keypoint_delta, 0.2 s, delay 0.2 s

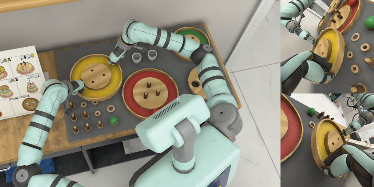R -52 1120 711, -9 96 27, -73 12 -68, 0, tips 13 33 104, 17 44 105, 6 43 105. L -204 1121 563, -18 97 18, -70 0 -71, 0, tips 14 -33 104, 23 -44 105, 7 -44 105. Base. Camera 1226, 4 89 45, 100 -5 0

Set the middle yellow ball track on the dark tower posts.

R565490445505501498503501499t503523489i500486493m498488494 L557489450504501501506501500t502475488i494511495m497513493 B500500500
